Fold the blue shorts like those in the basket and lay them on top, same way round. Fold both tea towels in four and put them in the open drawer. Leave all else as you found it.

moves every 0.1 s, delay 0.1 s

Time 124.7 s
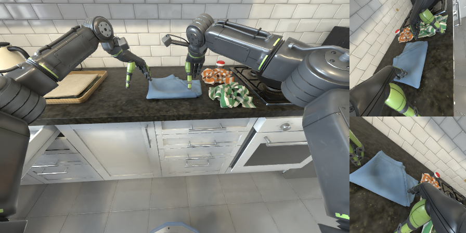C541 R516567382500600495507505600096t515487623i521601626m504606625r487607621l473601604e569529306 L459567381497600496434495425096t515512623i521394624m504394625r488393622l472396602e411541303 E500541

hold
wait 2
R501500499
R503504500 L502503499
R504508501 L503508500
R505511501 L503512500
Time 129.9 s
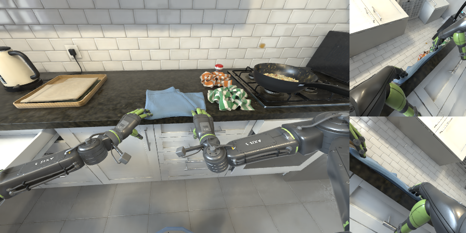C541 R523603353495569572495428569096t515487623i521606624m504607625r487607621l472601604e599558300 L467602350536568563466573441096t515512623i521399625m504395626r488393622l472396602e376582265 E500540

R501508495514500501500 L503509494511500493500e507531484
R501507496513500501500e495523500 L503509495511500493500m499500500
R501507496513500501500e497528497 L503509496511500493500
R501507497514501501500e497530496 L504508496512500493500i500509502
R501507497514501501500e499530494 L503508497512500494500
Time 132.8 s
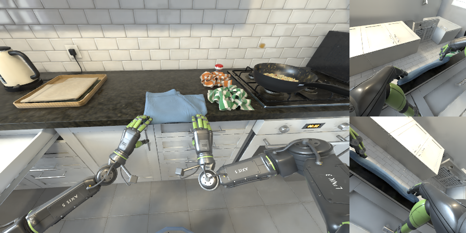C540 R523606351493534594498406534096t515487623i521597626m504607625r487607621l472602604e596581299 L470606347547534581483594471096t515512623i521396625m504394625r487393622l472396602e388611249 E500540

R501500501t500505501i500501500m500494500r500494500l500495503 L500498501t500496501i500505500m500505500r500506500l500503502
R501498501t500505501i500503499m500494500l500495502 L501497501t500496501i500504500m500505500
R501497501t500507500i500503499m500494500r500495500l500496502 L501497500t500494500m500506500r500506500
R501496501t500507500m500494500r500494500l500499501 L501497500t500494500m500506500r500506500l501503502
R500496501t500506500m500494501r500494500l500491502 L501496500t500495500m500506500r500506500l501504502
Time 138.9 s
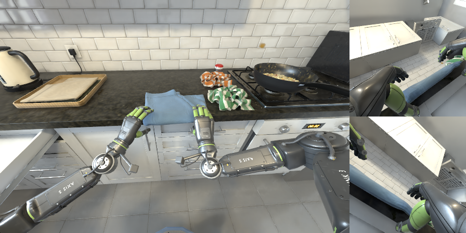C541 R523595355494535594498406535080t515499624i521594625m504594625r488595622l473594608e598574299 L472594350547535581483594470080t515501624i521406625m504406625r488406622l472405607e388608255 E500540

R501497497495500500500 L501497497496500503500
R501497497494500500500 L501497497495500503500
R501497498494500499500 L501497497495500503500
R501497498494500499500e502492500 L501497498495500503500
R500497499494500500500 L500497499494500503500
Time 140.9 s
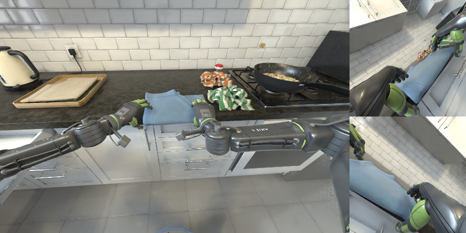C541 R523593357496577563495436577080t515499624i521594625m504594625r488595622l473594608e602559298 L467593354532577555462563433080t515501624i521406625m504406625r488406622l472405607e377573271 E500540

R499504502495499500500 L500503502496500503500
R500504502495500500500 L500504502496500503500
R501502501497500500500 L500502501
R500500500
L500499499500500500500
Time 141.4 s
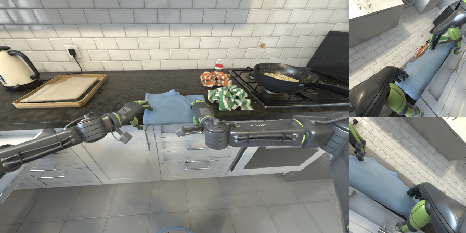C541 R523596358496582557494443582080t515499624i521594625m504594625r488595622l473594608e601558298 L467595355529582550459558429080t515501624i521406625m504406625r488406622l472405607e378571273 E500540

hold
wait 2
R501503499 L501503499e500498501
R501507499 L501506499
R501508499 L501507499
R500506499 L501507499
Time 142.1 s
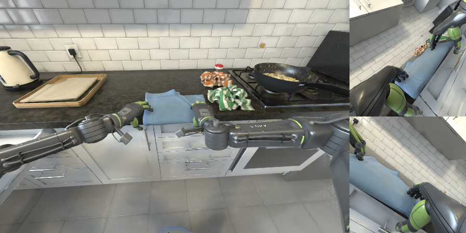C541 R523597358496582557494443582080t515499624i521594625m504594625r488595622l473594608e601559298 L467596355529582550459558429080t515501624i521406625m504406625r488406622l472405607e378570274 E500540

R500504499
L500501499
R501500495 L501500497
R502500491 L501500495m499501500
R502500489i501497501 L501500493
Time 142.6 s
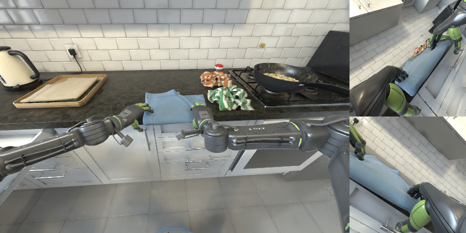C541 R523599357496582558494442581081t515499624i521596625m504595625r488595622l473594608e601560298 L467598355529582550459558429081t515501624i521405625m504405625r488405622l472405607e378572273 E500540

R502500489 L501500493i501502501
R502500492e499496500 Lm500502500
R501499497i500496501m499498500e498494501 L501498498i501503501
R500491499e499494501 L501491499
R500484499500500500500i499495501 L501484499m500502500
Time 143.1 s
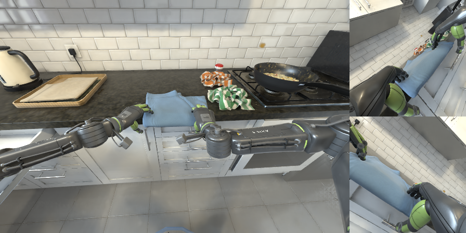C541 R523598354496582557494442582081t515499624i522596625m504595625r488595622l473594608e602558298 L467597353529582550459558429081t515501624i521405626m504405625r488405622l472405607e378571273 E500540

R501488496504500500500 L503488495503500498500i500502500m500501500
R502496493508500500500i500501499m500501500 L506497491507500496500i499500500m500499500
R502501492510500501500 L507502489509500495500i499499500
R502503492511500501500 L507502489510500495500
R502503493512500501500m501500500 L507502490510500494500
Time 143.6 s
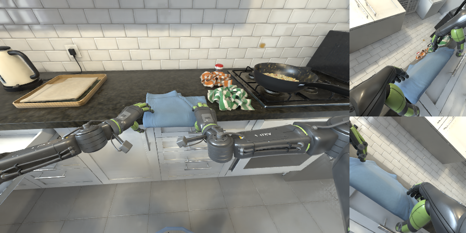C541 R524595352495576565495435576079t515499624i521593625m503594625r488595622l473594607e603560297 L469595350533576557462565434080t515501624i521407626m504406625r488405622l472405607e377575270 E500540

R502503493513500501500i500501500 L507503490511500493500
R502503493514500501500e497511501 L506503491512500493500
R501503494514500501500e494511502 L505502492513500493500
R500502496515500501500 L504502494514500493500
R500503496516500501500 L502502496515500492500
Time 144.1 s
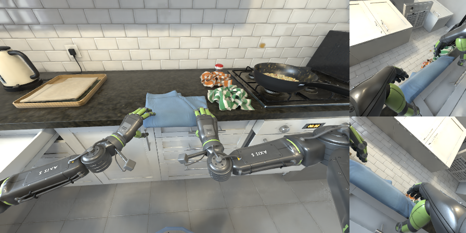C541 R524596349494557582496418557080t515499624i521594625m504594625r488595622l473594607e602568297 L473596346541557571472582450080t515501624i521406626m504406625r488405622l472405607e379589264 E500540

R501505498516501501500 L501504498515500492500e514536481
R501506499516500501500 L500507499514500492500
R500505500516500501500 L499505501514500492500
R499502501515500501500e495521497 L499502501513500493500
R500500502512500501500 L500500502511500494500
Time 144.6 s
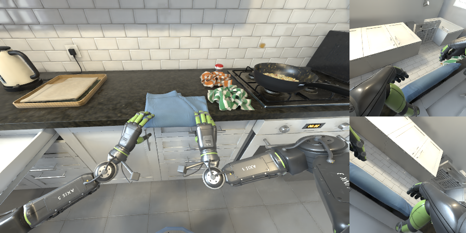C541 R524598349493530595498405530080t515499624i521594625m504594625r488595622l473594607e598577298 L473598346548530583485595474080t515501624i521406626m504405625r488405622l472405607e387608254 E500540

R500499504509500501500e498513496 L501499503508500496500
R499498507505500501500e498510497 L500498506505500498500
R499499509502500500500e499506498 L499498509503500499500
R499498511502500500500 L499498512502500499500
R499498511502500500500 L499497511
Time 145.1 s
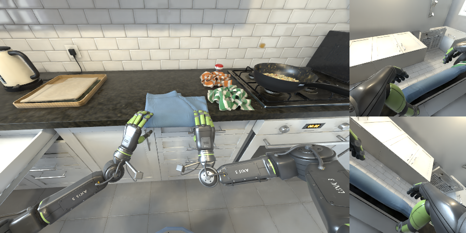C541 R524598352493516599499401516080t515499624i521594625m504594625r488595622l473594607e597584296 L473598349549516586492599487080t515501624i521406626m504405625r488405622l472405607e390611256 E500540

R499499507 L499499506
hold
hold
L500498499
hold
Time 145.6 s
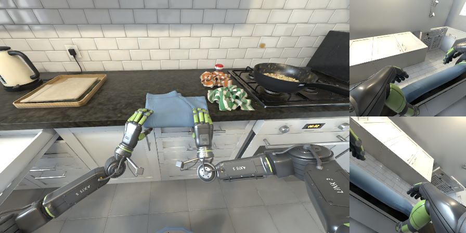C541 R523597356493514599499401514080t515499624i521594625m504594625r488595622l473594607e596585296 L472597353549515586493599487080t515501624i521406626m504405625r488405622l472405607e391611258 E500540

hold
hold
L500499500
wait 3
R501498499t500506500i500494500m500495500r500495500l500495502 L501498499t500496500i500503500m500505500r500505500l500504502
R501497499 L501497499
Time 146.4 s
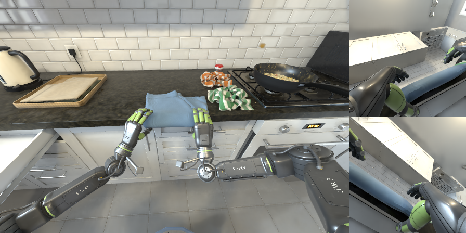C541 R523597356493514599499401514080t515499624i521594625m504594625r488595622l473594607e596584296 L472597353549515586492599487080t515501624i521406626m504405625r488405622l472405607e391610258 E500540

R500496499t500506500i500494500m500495500r500495500l500495501 L500496499t500496500m500505500r500505500l500504501
R500496500t500505500i500494500m500495500r500495500l500496500 L500496499t500496500i500503500m500505500r500505500l500507501
R500496500t500505500i500494500m500495500r500495500l500496500 L500496499t500496500m500505500r500505500l500507501
R500496499t500505500i500494500m500495500r500495500l499496500 L500496500t500496500m500505500r500505500l500506500
R500496499t500505500i500495500m500495500r500495500l500495500 L500496500t500496500i500503500m500505500r500505500l500505500
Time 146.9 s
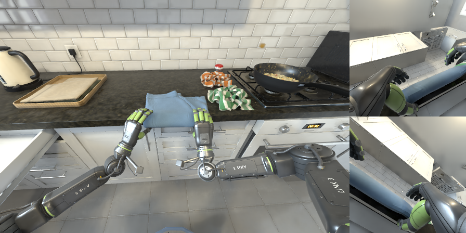C541 R523596356493514599499401514062t515508624i521584625m504586625r488586622l473586609e597584296 L472596353549515586492599487067t515495625i521411626m504414625r488414622l472414609e391610258 E500540

R501496499t500505500i500495500m500495500r500495500l500496500 L501496499t500496500m500505500r500505500l500505500
R501496499t500504500i500495500m500495500r500495500l500496500 L501496499501500499500t500496500m500505500r500505500l500506500
Rt500504500i500495500m500495500r500495500l500495500 Lt500496500i501503500m500505500r500505500l500505500
R500497500t499504500i500495500m500495500r500495500 L500497499500500500500t500496500m500505500r500505500l500505500
R500496500t499504500i500495500m500495500r500495500l500496500 L500496499t500496500i500503500m500505500r500505500l500505500
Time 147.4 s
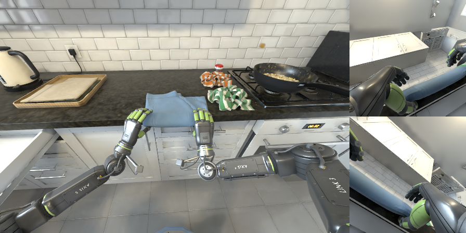C541 R523595356493514599499401514048t516514624i521576625m504578625r488579622l473578609e597583296 L472595353549514586493599488057t515490624i521414626m504421625r488421622l472423609e391610259 E500540

R500496499t500504500i500496500m500495500r500495500l500495500 L500496500t500496500i500504500m500505500r500505500l500505500
R500496499t500504500i500496500m499495500r500495500 L501496500t500495500m500505500r500505500l500505500
Rt500504500i500496500m499495500r500495500l500495500 Lt500495500i500504500m500505500r500505500l500505500
Rt500504500i500496500m500495500r500495500l500495500 Lt500495500i500505500m500505500r499505500l500505500
Rt500504500i500496500m500495500r500495500l500495500 Lt500495500i500506500m500505500r499505500l500505500
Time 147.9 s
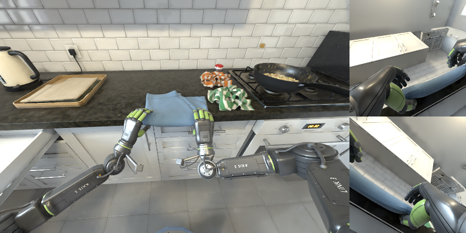C541 R523593356493514599499401514035t515520624i521569625m504570625r488571622l472571609e597583296 L472593353549514586493599488044t515484625i521420626m504429625r488429622l472431609e391610259 E500540

Rt500505500i500496500m500495500r500495500l500495500 Lt500495500i500506500m500505500r500505500l500505500
Rt500505500i500496500m500495500r500495500l500495500 Lt500495500i500507500m500505500r500505500l500505500
Rt500505500i500496500m500495500r500495500l500495500 L500499499t500494500i500507500m500505500r500505500l500505500
Rt500505500i500496500m500495500r500495500l500495500 Lt500494500i500507500m500505500r500505500l500505500
Rt500505500i500496500m500495500r500495500l500495500 Lt500494500i500507500m500505500r500505500l501505500
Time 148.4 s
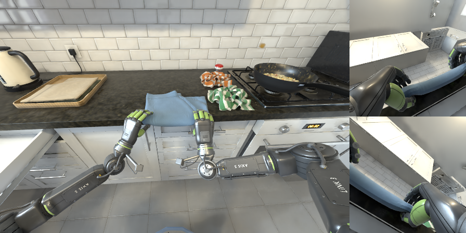C541 R523593356493514599499401514021t515526624i521563625m504562625r488563622l472563609e597583296 L472593353549514586493599488029t515477625i521430626m504437625r487437622l472439609e391610259 E500540

Rt500505500i500495500m500495500r500495500l500494500 Lt500494500i500507500m500506500r500505500l501505500
Rt500505500i500495500m500495500r500495500l500494500 Lt500493500i500507500m500506500r500505500l500505500
Rt500505500i500495500m500494500r500495500l500494500 Lt500493499i500507499m500506499r500506500l500505500
Rt500506500i500495500m500494500r500495500l501494500 Lt500492499i500508499m500507499r500506500l500505500
Rt500506500i500494500m500494500r500495500l501495500 Lt500493499i500507499m500507499r500506500l500504500
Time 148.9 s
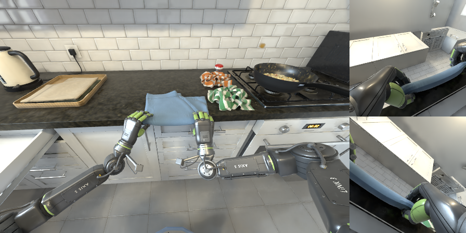C541 R523593356493514599499401514008t515533625i521557626m504555626r488555622l472554609e597583296 L472593353549514586493599488012t515469625i521440626m504444626r487445622l472447609e391610259 E500540

Rt500507499i500493499m500493499r500495500 Li500505500m500506500r500506500
Rt500503499i500492498r500495500 Li500506500m501506499
Rt500512497m501494497 Lt500498499i500507499
Rt502527491i498487495m501491495 Li500508498
Rt504539483i497481491m501489493 Lt501482495i499509496m500507497
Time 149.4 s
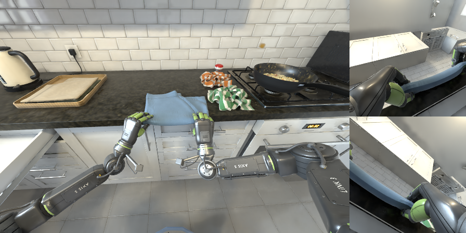C541 R523593356493514599499401514004t516533626i522553626m504551627r487548622l473549609e597583297 L472593353549514586493599488005t516469625i522447626m504450627r487452623l472451609e391610259 E500540

Rt504540480i497478489m502487492 Lt502469489i498514494m501510495
Rt504540480 Lt504460482i497519490m501512493
Ri496477490m504487493
Li497521490
hold
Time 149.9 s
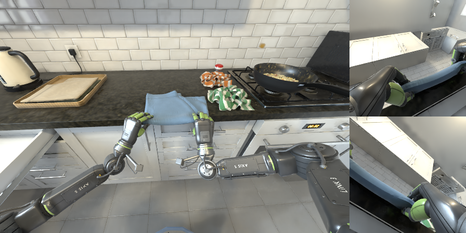C541 R523593356493514599499401514002t516536625i522554627m501551627r487548622l473549609e597583297 L472593353549514586493599488002t516466625i522447626m506450627r487452623l472451609e391610259 E500540

hold
Ri497477489 Lt504463482m500514493
hold
Rm504486493 Li498523490
Lt504463482
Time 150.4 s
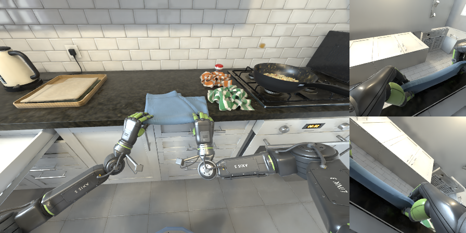C541 R523593356493514599499401514002t516536625i522554627m501552627r487548622l473549609e597583297 L472593353549514586493599488002t516465625i521446626m501450627r487452623l472451609e391610259 E500540

R501498499 L500498499
R501493499e500492501 L500493499t504462481i498524489e501496499
R500485500e499484502 L500485499e501488499
R500478500e499480501 L500478499e500481500
R500474499e501478500 L500474499i497523489e500479500
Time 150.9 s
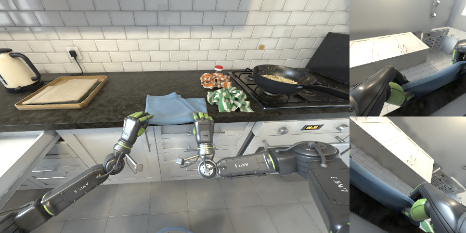C541 R523593356493514599499401514002t516536625i522554627m504552627r487548622l473549609e597583297 L472592353549514586493599488001t516465625i522447626m501451627r487452622l472451609e391611258 E500540

R501473498e501478500 L500473499e500479500
R501476498e501479500 L501477498e500480500
R500480499e500481500 L500480498e500481500
R500481499e499482500 L500480499e500481500
R500484499e499483500 L500483499e500480500
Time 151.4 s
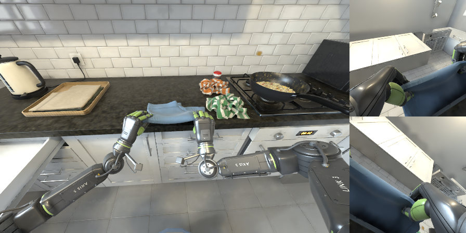C541 R523591356493514599499401514002t516536625i522554627m504552627r487548622l473549609e598582297 L472591353549514586493599488001t516465625i521447626m501451627r487453622l472451609e391611258 E500540

R501490499e498487500 L500490499e501485500
L500497499
hold
hold
hold
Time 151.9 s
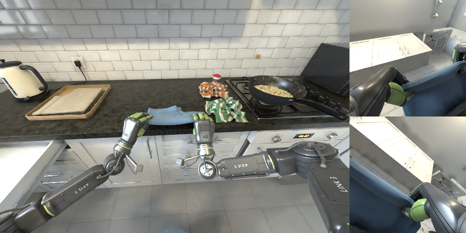C541 R523593356493514599499401514002t516536625i522554627m504552627r487548622l473549609e597582296 L472593353549514586493599488001t516465625i521447626m502451627r487453622l472451609e391610258 E500540

hold
R500494500497500500500 L500494501497500502500
R500489501494500500500 L500489502495500503500
R500486502493500500500 L499486502494500504500
R500486502493500500500 L500486501493500504500
R501485503492500499500 L501484502494500504500
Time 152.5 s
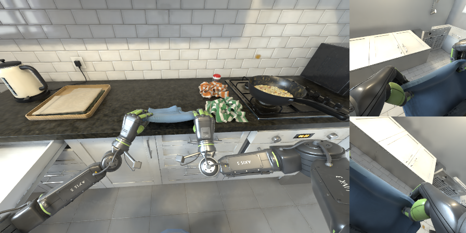C541 R523590357493521597499402521002t516536625i522554627m504552627r487548622l473549609e599579296 L472590354549522585489598481001t516465625i521447626m502451627r487453622l472451609e391610258 E500540

R501484503492500499500 L501484502494500504500e491484512
R500483503492500500500 L501483503493500504500e486473516
R500482504492500500500 L501483504492500505500e484464520
R501480505491500499500 L500481505491500505500
R501480505490500499500e504479501 L500481505491500505500
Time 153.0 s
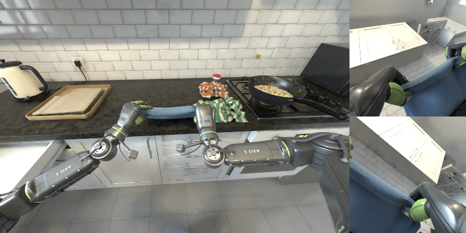C541 R523583359494536593498407536002t516536625i522554627m504552627r487548622l473549609e601572297 L473582356547536581482593469001t516465625i521447626m502451627r487453622l472451609e385599265 E500540

R501478505490500500500e503478501 L500479505491500505500
R501477505490500500500e501478501 L501478506491500505500
R501474507491499499500 L501474507491500505500
R502471507492498499500 L502472508492499505500
R504467508492499500500 L503467509492498504500
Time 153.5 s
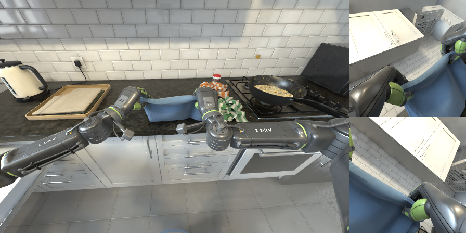C541 R523572363494554584496416553002t516536625i522554627m504552627r487548622l473549609e603560297 L473571360542553573473585454001t516466625i521447626m502451627r487453622l472451609e380577275 E500540

R504465509492499500500e504473496 L504464510492498504500
R505466510492498499500e503473495 L505465511493498504500
R506467511492498499500e502476495 L506467511493498504500
R506473512493497499500 L507473510493498503500
R507479514494496500500 L508479508494497503500
